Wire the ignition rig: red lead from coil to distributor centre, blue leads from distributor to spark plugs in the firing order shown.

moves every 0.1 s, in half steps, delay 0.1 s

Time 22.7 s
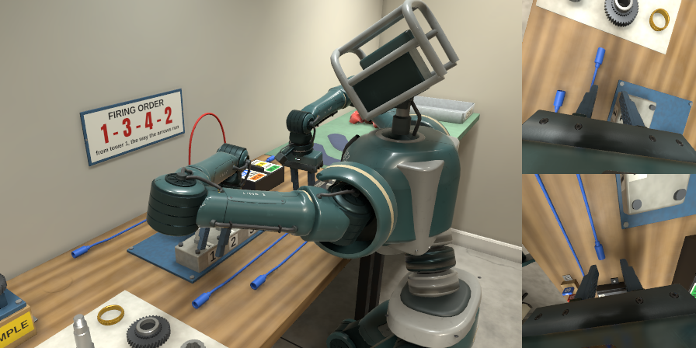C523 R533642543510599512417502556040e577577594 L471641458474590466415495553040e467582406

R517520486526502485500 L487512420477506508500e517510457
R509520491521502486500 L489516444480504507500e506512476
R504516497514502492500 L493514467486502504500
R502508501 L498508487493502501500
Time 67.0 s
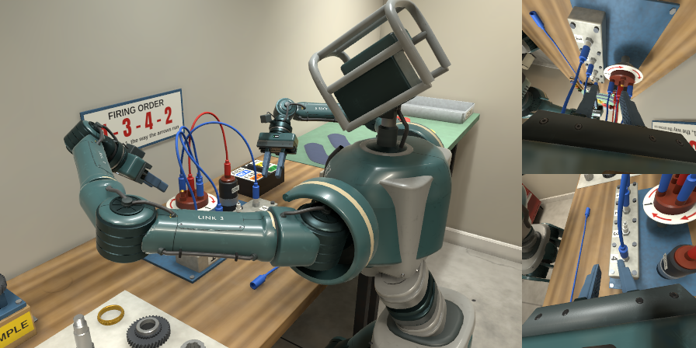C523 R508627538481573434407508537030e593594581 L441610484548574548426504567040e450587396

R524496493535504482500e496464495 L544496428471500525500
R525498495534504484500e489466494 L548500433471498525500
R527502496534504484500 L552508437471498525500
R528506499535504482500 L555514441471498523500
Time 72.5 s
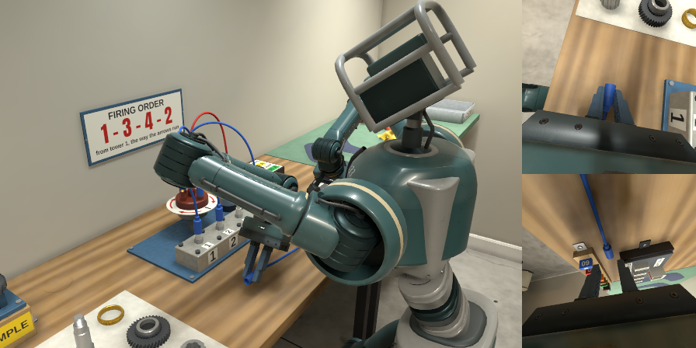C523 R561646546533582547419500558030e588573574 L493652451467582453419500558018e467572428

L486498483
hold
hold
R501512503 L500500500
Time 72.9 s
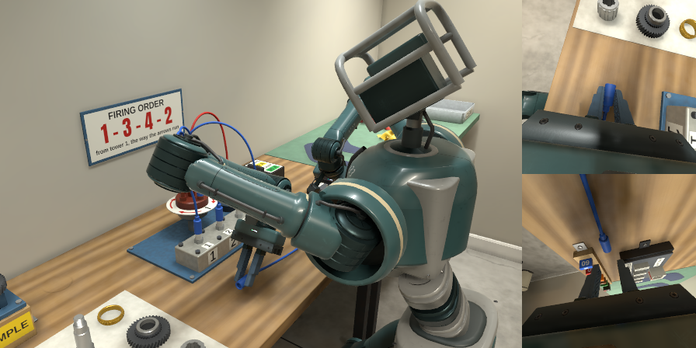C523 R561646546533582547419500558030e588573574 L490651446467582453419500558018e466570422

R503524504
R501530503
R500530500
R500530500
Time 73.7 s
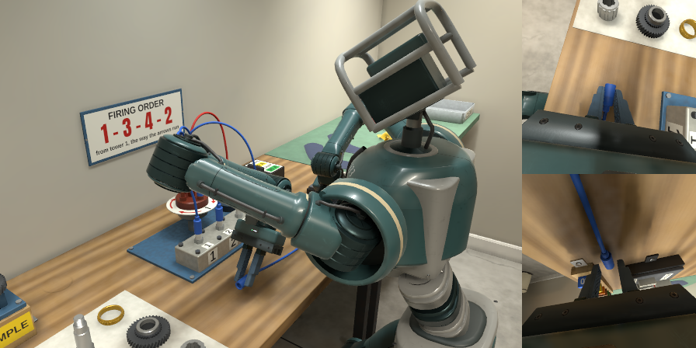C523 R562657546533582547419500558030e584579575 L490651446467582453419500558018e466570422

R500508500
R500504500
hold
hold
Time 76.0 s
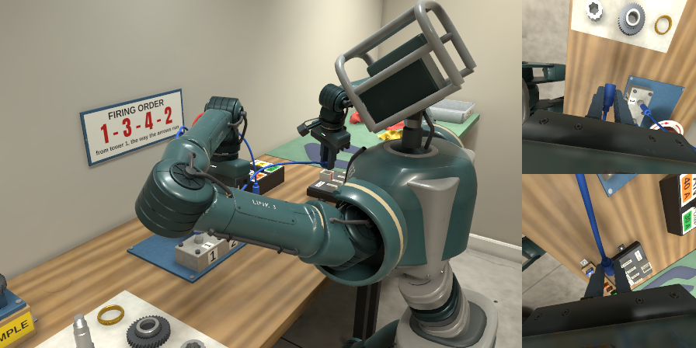C523 R546619542499597525446478581018e607567573 L478611449494599491419500558018e472567382

R443452483490518531500 L465450518525500484500
R442458482490518531500 L464456519526500482500
R440462481490518531500e490482493 L465458522526500482500
R442470480490518531500e490484493 L462464527526500482500
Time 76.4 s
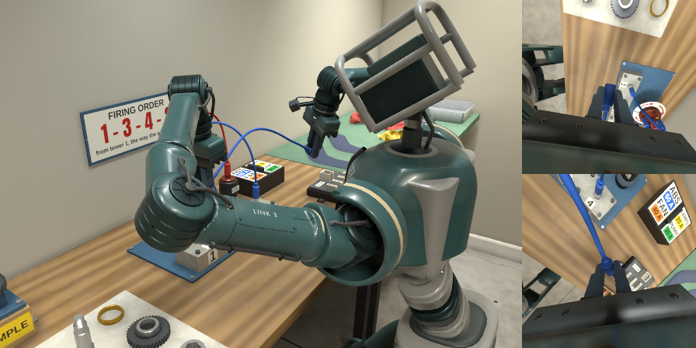C523 R534609538480596519464475590018e606564572 L470600453508599510419500559018e473570378

R446476478490518531500e489488494 L459466534526500482500
R452482472490518531500e489492494 L453472540524500481500
R455486466490518531500e488490493 L448476549523500483500
R458492464488518530500e487490495 L447482555525498484500
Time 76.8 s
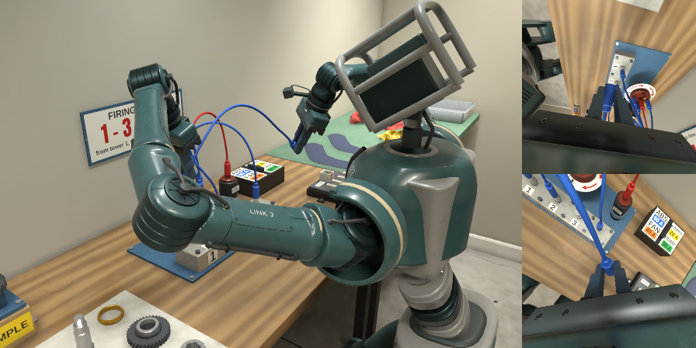C523 R523604532460590516483476595018e603561570 L461593461521594528419501559018e471572380

R460496460487518532500 L448486563526498482500
R458500457490518531500 L451492569526500482500
R456504456490518531500 L456498576526500482500
R450510454488518530500 L462504582526498482500
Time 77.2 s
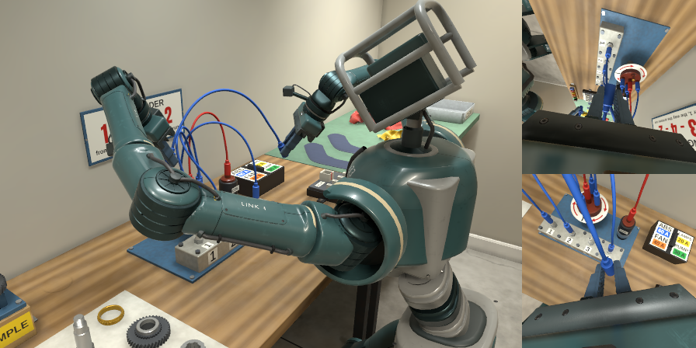C523 R513603523443580516501481598018e599558568 L450590475533583545419500559018e467573389

R443512458488518530500 L471510587526498482500e483518557
R437516461490518531500 L484516589526500482500e487520554
R430520465489518533500 L495524588526500482500
R427528476488516530500e422508476 L502536588523498483500
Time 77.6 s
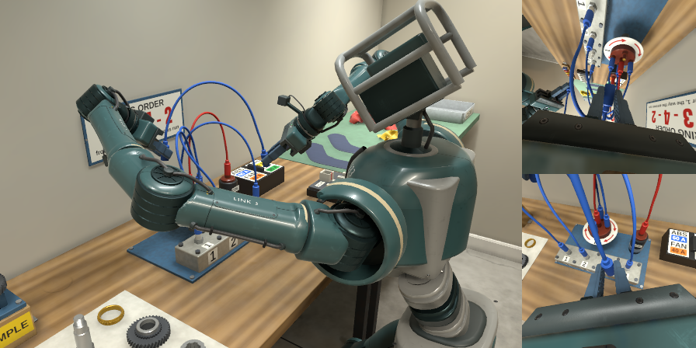C523 R501606514428567519518492598018e586555564 L444593494543568559419500559018e463577402

R427536492491514525500e428520481 L507546583519498485500
R442552514495508513500e446538498 L509562571
R460566531497504505500e468546512 L511574556504500497500
R481564531 L510570535
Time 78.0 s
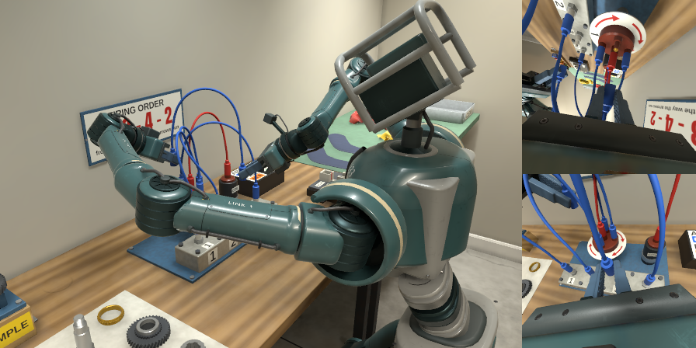C523 R487616514421558522527500596018e571559560 L446605510548557566419501558018e461585412

R494554519 L509558516
R500530509 L505532503
R500510504
hold
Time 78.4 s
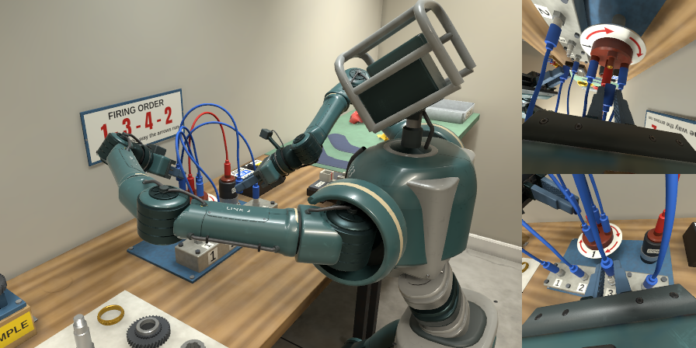C523 R485625518421557522527501596018e568567563 L447615514548557567419501558018e460591414

L500500500
R501502498 L501502498
R498512492502500501500 L506514494502500501500
R495524488 L507528490502498501500
R496528491 L505532491
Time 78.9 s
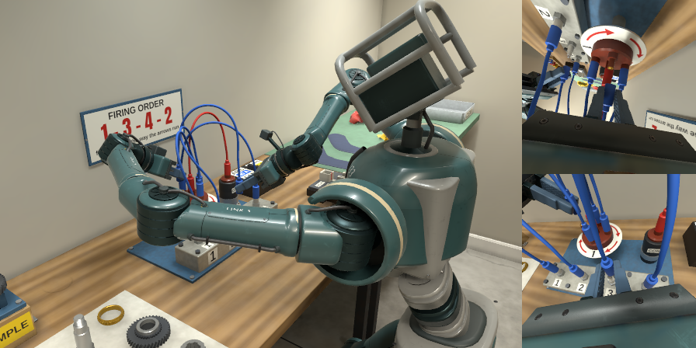C523 R485626517421557522527500596018e567568563 L448616513548557567419500558018e460591413

R499526497e488512498 L502528496
R500528500e489512499 L502528501
R500534500e487518500 L500532500
R500534500e487522502 L500534500499500502500
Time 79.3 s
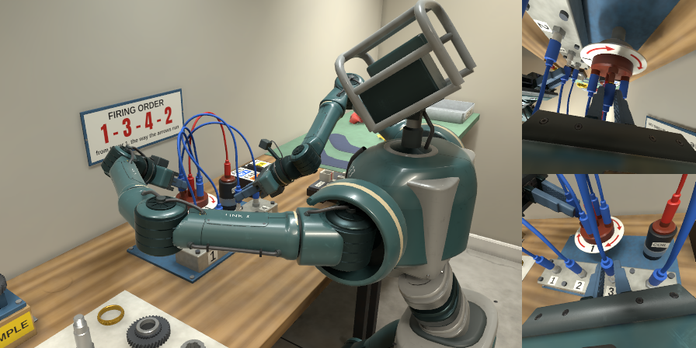C523 R485633516421557522527500596018e563571562 L448623512548557567418500558018e459594411

R499536502500500496500e488518501 L498540499495500504500
R499546502499500490500e488518501 L500544500494500503500
R499550502497500489500e488520501 L500550500492500502500
R499552502e489518499 L500548500490502501500
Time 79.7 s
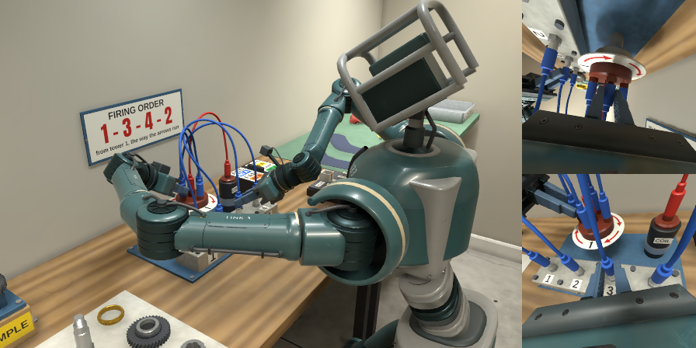C523 R485636516420555523527499596018e561574562 L449626512546557568418498557018e459596410

R499544502495498488500e496514500
hold
hold
R499530502497500489500 L498530499493502501500
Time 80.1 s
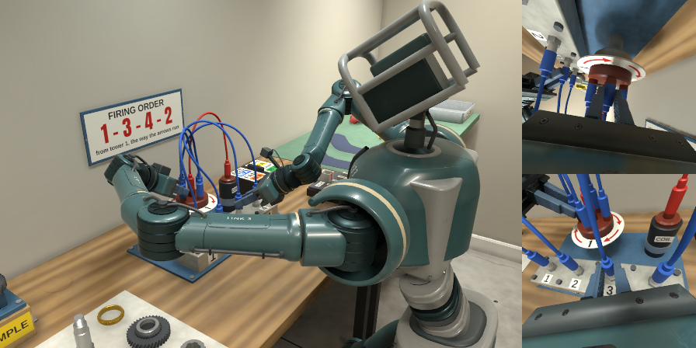C523 R484637516419555523527500596018e561574563 L449627513546557569418498557018e459596410

R499518502498500492500 L498518499494502499500
R500506500 L498506499496502498500
R502498501500498496500 L498498499498502499500
R502496501 L498496499
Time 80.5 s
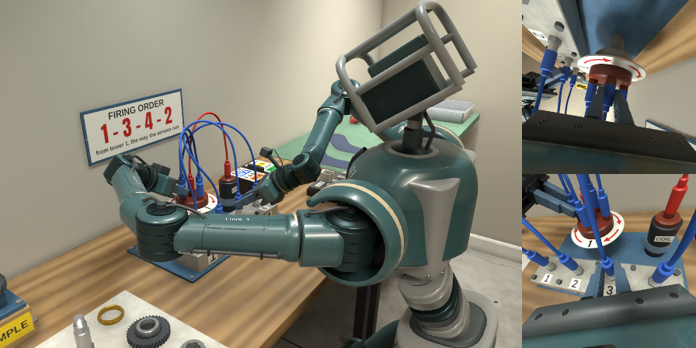C523 R484637516420556523527500596018e562574563 L449627513547556568418499558018e459597410

R502496501500500500500
hold
hold
R500496500500500500510 L498496499500500500510
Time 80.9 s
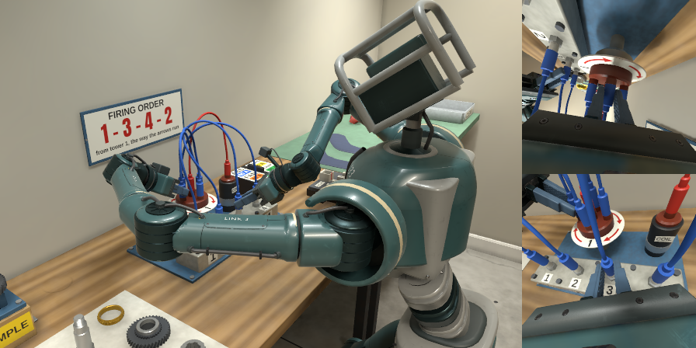C523 R484637516420557522526500596018e562574563 L449627513548557567419500558018e459596411

R502496501500500500509 L498496499500500500509
hold
R500500500
R503498499 L499500497
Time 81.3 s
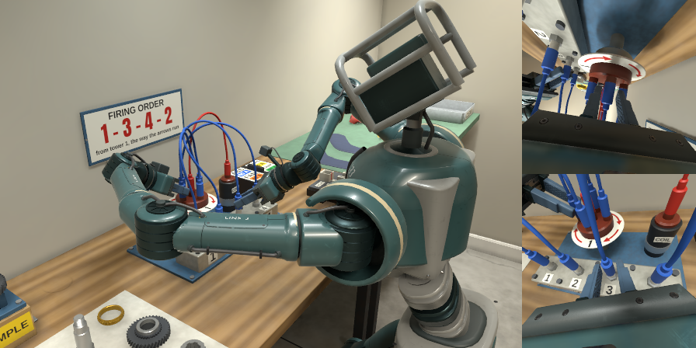C523 R485636516420556522526500596027e562574563 L448626512548557567419500558027e459596411

R518482496 L487488482
R535464494e524468502 L473474462
R547444498e543454505 L458466448
R549428506e561452508 L448468437
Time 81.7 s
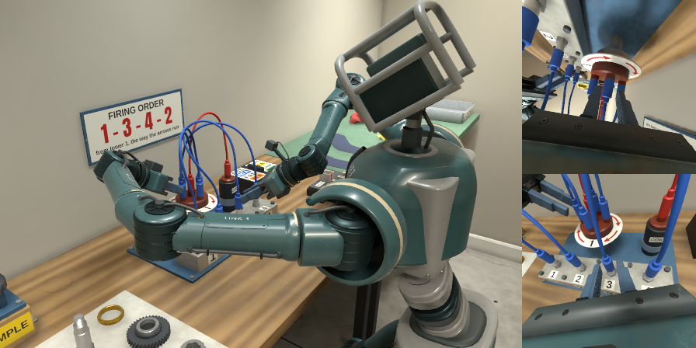C523 R490630515420556522526500596027e565570563 L444622507548557567419500558027e459595409

R545418518e577454512 L444478431
R540412526e589460512 L443490428502500501500
R533412536e597472514 L456500435
R527418551e599488515 L471506445
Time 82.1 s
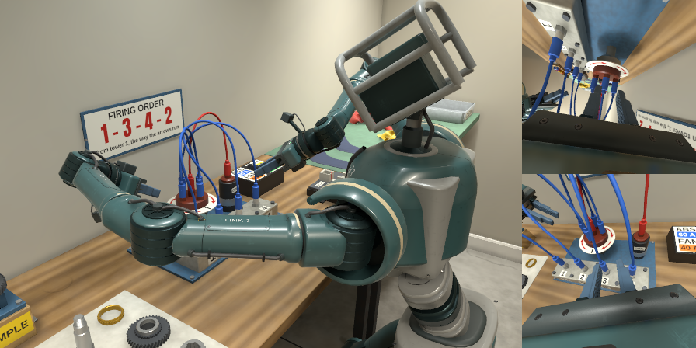C523 R499612520420556522526500596027e581560566 L432618492547556568418499558027e460593403

R519438570 L485504469
R514464583500500500533 L493502487500500500533
R503508586
R495546581
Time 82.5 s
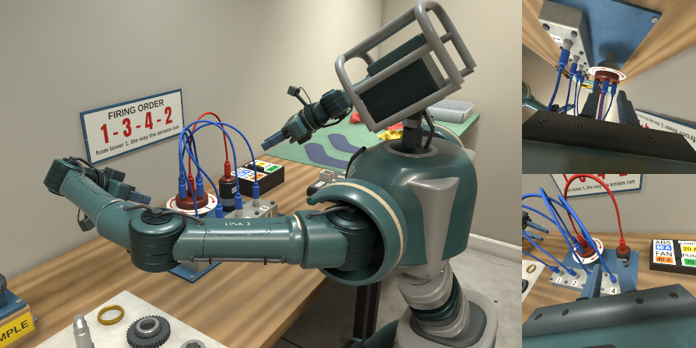C523 R503601535420556522526500596031e602562571 L430619486548556568419499558035e460594400

R489572571e523552521
R487582561e511548517
R487584552e505546516 L500500500
R490578547e504544514
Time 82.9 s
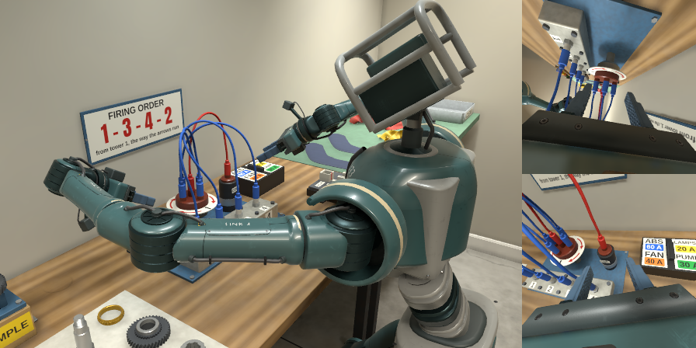C523 R501617550421557522526500596060e608574576 L430619486548556568419499558060e460594400

R496558545e509538509
R501538539e513526505
R503518524e511510501
hold
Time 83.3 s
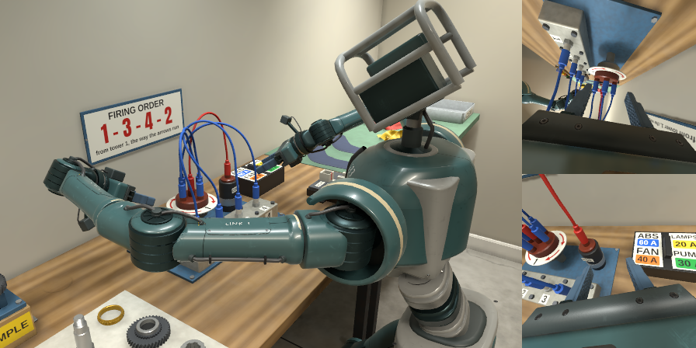C523 R500629559421557522527500596060e610582578 L430619486548556568419499558060e460594400

hold
hold
R500500500
hold
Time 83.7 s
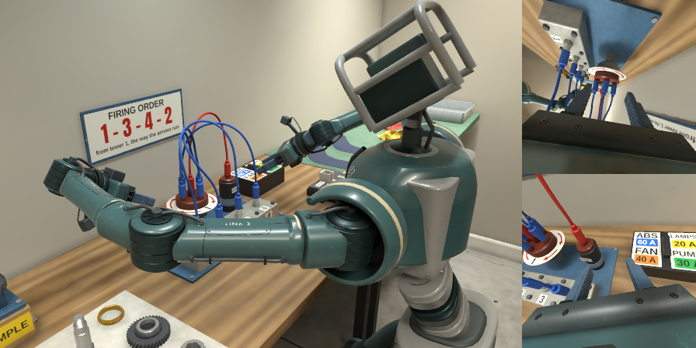C523 R500629559421557522526500596060e610582578 L430619486548556568419499558060e460594400

hold
hold
hold
hold
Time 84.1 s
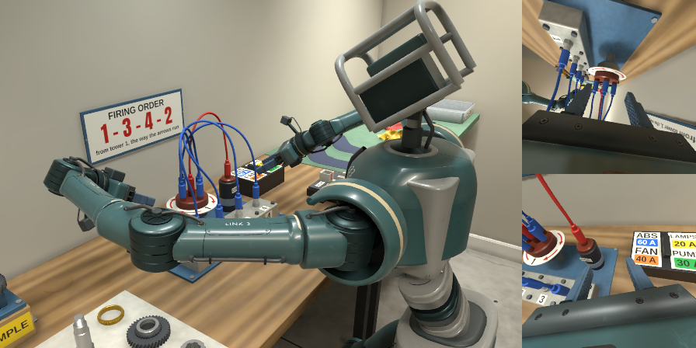C523 R500629559421557522526500596060e610582578 L430619486548556568419499558060e460594400

done
